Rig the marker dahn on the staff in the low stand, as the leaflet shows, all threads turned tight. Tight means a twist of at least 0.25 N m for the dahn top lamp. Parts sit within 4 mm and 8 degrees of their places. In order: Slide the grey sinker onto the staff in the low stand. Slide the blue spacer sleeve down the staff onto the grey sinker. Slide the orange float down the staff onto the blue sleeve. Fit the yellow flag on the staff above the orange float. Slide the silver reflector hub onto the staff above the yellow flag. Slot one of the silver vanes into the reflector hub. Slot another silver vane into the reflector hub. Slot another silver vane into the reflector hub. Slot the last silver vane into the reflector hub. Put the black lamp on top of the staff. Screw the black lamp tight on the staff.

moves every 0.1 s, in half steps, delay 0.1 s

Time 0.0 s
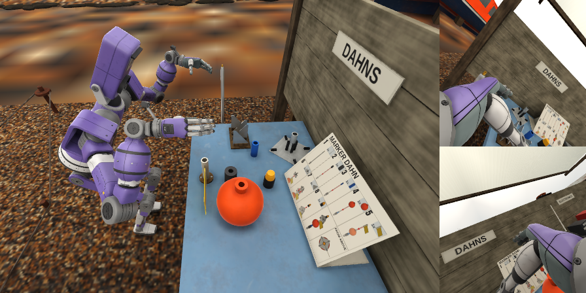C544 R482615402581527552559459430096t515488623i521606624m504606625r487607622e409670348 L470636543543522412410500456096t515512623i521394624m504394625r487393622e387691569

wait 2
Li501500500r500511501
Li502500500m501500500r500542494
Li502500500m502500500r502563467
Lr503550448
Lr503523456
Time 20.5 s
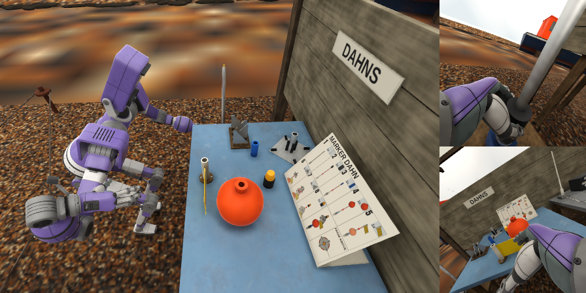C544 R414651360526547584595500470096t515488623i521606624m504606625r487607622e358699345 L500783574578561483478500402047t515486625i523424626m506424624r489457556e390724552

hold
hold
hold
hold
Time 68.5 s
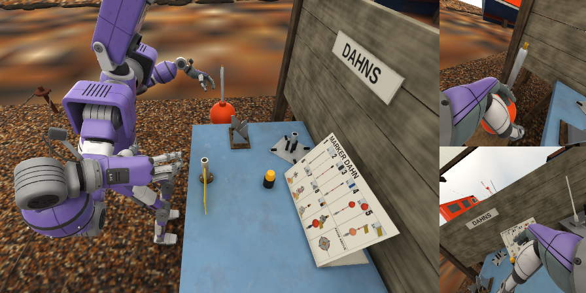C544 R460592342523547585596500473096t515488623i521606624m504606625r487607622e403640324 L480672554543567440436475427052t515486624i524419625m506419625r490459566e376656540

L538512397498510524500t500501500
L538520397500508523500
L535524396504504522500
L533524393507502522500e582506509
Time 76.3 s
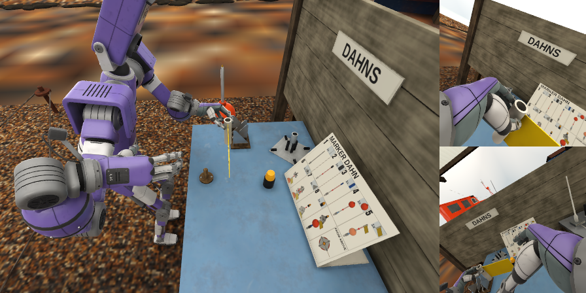C544 R460592342524547585596500473096t515488623i521606624m504606625r487607622e403640324 L507639429564550442433500426024t515474624i523435625m505434625r490457556e443668489

L564476582497498500500e516484558
L557476587e511484559
L554476589e504488549
L553476591499498498500
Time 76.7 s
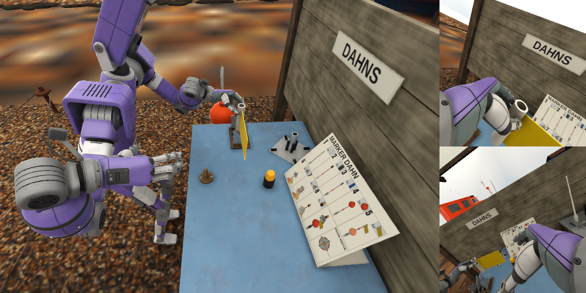C544 R460592342523547585596500473096t515488623i521606624m504606625r487607622e403640324 L522633449564550442434499425024t515474624i522435625m505434625r490457556e447664503

L548478591
L545476597
L537476600500496500500e497478560
L528476601e493476560
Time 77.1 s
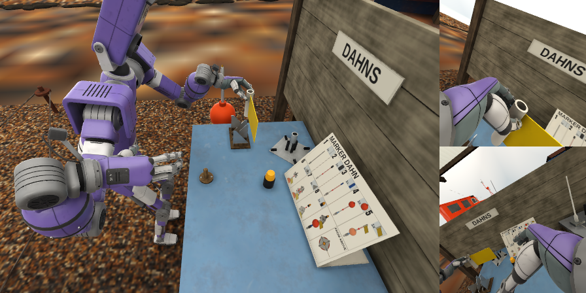C544 R460592342524547585596500473096t515488623i521606624m504606625r487607622e403640324 L532628469565549442435498424024t516474624i522435625m505434625r490457556e447660514

L522476603e487478562
L516478605499498498500e481478562
L508478604
L499478606
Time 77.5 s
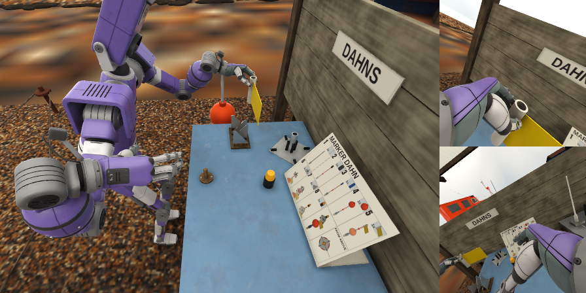C544 R460592342523547585596500473096t515488623i521606624m504606625r487607622e403640324 L535624489566549443435498424024t516474624i522435625m505434625r490457556e445656524

L492478606500498500500t504463484
L488480604
L485478606500498500500
L482480606
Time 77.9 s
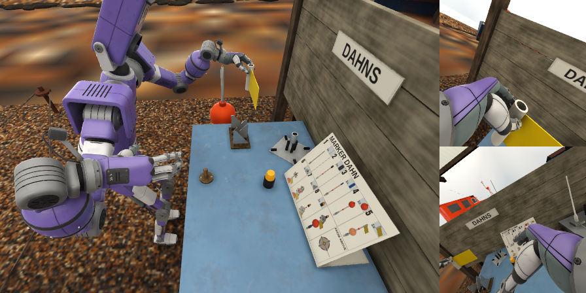C544 R460592342523547585596500473096t515488623i521606624m504606625r487607622e403640324 L534619511567549443436498423024t515474624i522435625m505434625r490457556e438652536

L476478605498498501500
L471480602
L466478598500498500500
L459480596
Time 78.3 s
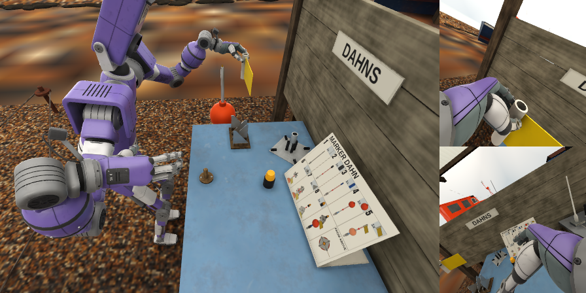C544 R460592342523547585596500473096t515488623i521606624m504606625r487607622e403640324 L528615533567549444437498423024t515474624i522435625m505434625r490457556e430648545

L451480594500498500500
L444480592t503463484
L439480585500498500500
L434480582
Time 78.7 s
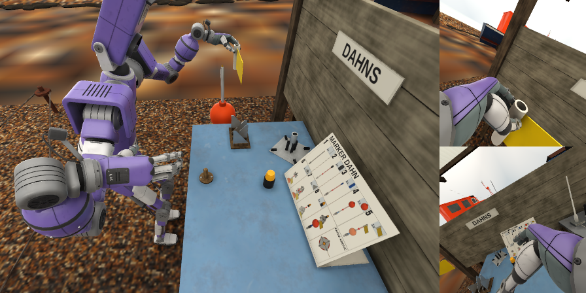C544 R460592342523547585596500473096t515488623i521606624m504606625r487607622e403640324 L516610555568548445438498422024t514474624i522435625m505434625r490457556e419644552

L431482579498498501500
L433484577
L443500565
L457516549
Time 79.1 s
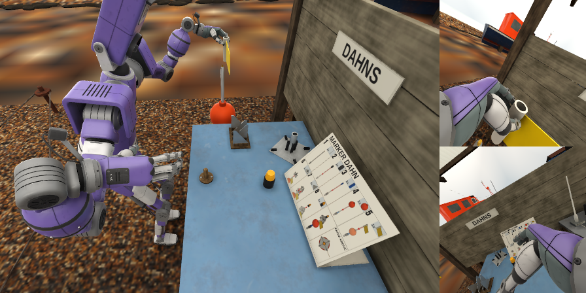C544 R460592342523547585596500473096t515488623i521606624m504606625r487607622e403640324 L502607571568548445438497422024t514474624i522435625m505434625r490457556e413643555

L476528528
L491530512
L500520503
hold
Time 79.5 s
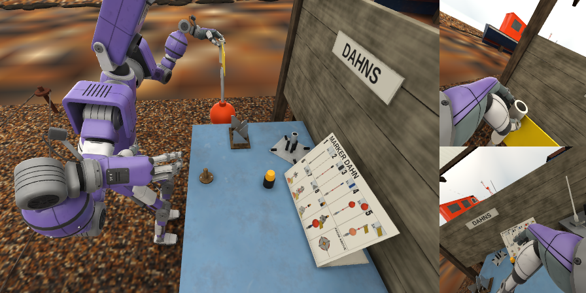C544 R460592342523547585596500473096t515488623i521606624m504606625r487607622e403640324 L499613575568548445438497421024t514474624i522435625m505434625r490457556e411646553

hold
hold
L502508496498496501500
L504516495497492500500
L505524496
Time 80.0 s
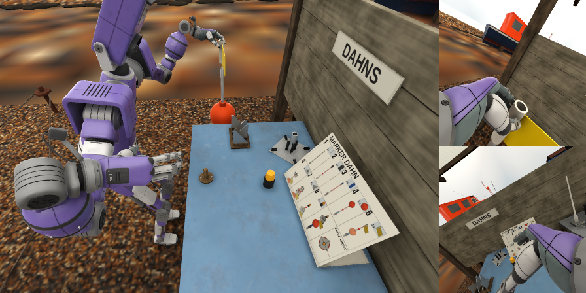C544 R460592342523547585596500473096t515488623i521606624m504606625r487607622e403640324 L499614575569548446440496420024t514474624i522435625m505434625r490457556e410648552

L502528499500498500500
L500532500
L500532500
L500530500
